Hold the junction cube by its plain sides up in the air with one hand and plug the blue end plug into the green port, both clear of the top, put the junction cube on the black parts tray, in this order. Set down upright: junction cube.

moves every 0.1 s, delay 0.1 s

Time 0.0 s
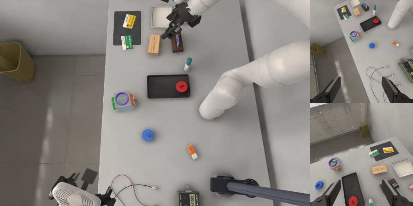C573 R510663373445583508529510595086e591571302 L459650240504591541591514462085e526572171

hold
R500501499 L501501501500501500500
R499502498 L502504502500503501496
R497503497500499499500 L504509505499506503500
R495505495500498499500 L507513508498510504492
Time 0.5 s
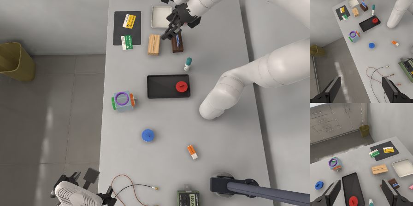C573 R509664372445583508528510595085e591571302 L460651240504591541590515459085e526572171

R493508492501497498500 L510517511498513505500
R492511489501497498500 L510521512497516507497
R490514486501496498500 L511522513497517507500
R488515485501495497500 L512522512497517507496
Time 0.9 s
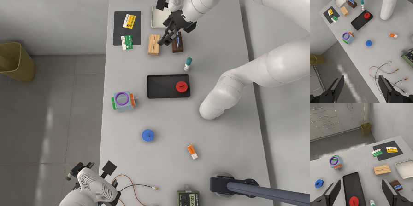C573 R505669367447585506523508597085e589570303 L465661246504593536575521437074e526573174

R487517483501495496500 L512522513498517507500
R486517483501495497500 L512522513497517507496
R487518482501495497500 L510522513497516507500
R487517482501495497500 L512522514498517507497
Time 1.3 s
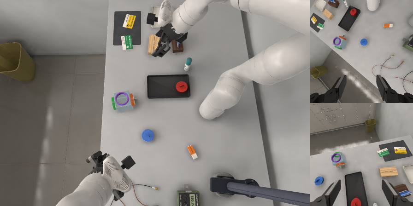C573 R500676361451587503517506598085e586569306 L469669251503595532556524421066e525573177

R486517482501495497500 L511522512497517507500
R486518483501495497500 L512522513497517507496
R487518482501494497500 L511521513498516507500
R487518482501494497500 L511522513497516506496
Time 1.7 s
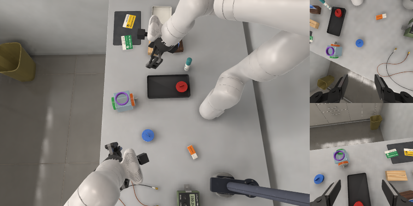C573 R493685352456590500508504600085e578567311 L475680257501596527527526407059e524575182

R486517482501495497500 L511522513497517507500e501505515
R486517482500495497500 L511522513498517507496e503504514
R486517483501495497500 L511522512498517507500
R486517483501495497500 L511522512497517507497
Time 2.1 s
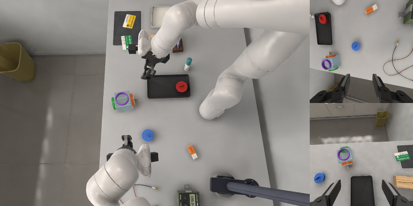C573 R488692345461592498501503600085e571567315 L479689262498597523503523403051e524577187

R487518482501495496500 L512521514497517507500
R486518482501495497500 L511522513497516507496
R486517482501494497500 L511521513498516507500
R486517482501494497500 L512522513498517507489
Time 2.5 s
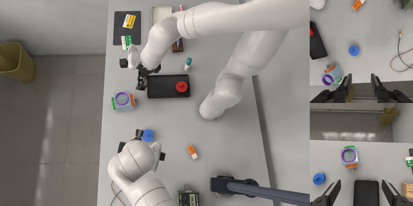C573 R481700337466594497493501600085e559567318 L484699268493598520475518405043e524580193

R486517483501495497500 L511522513498517507500
R487517483500495497500 L512522513497517507500
R489515485500495497500 L511521513497517507500
R490513487501496498500 L510522513498517507500
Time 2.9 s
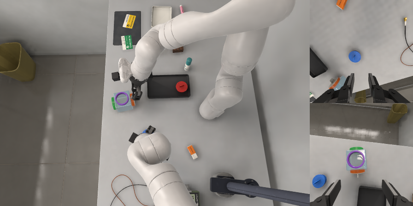C573 R476708329472596495485501599085e546569320 L489709274488598519449510415032e524583201

R491510489501497499500 L510521512498515507500
R494508492500498499500 L510518511498513506500
R495505494500498499500 L507513508499510505500
R497504496 L504508505499507503500e506504508
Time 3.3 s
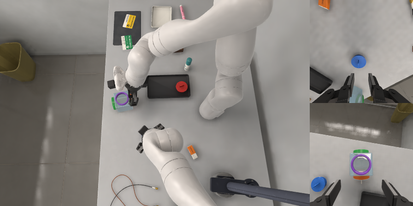C573 R472712325474596495481500598085e538570319 L493718280483597519431502428032e526588208

R498502498 L503504503
L500501501500501501500
hold
hold
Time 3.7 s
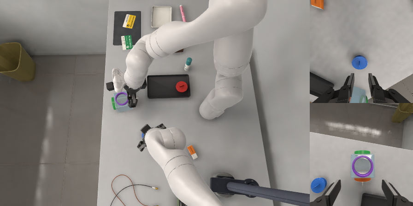C573 R471713324475597495480500598085e536571319 L494719280482597519427500432032e527589211

R500501501
R500505501 L500502501500499500500
R500511501 L500506502500498500500
R500518501 L500513503500496500500
